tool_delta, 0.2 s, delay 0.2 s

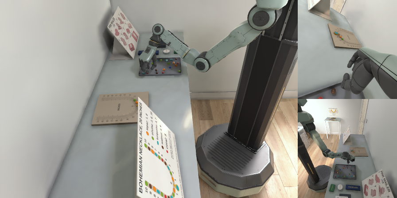R -59 803 1208, 0 100 0, -71 0 -71, 12, tips 22 34 129, 23 78 131, 8 52 90, -13 49 80. Base. Camera 859, -5 65 76, 100 8 0

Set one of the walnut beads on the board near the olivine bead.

R469428505500500511501t500500500i500500500m500500500r500500500 B500500500
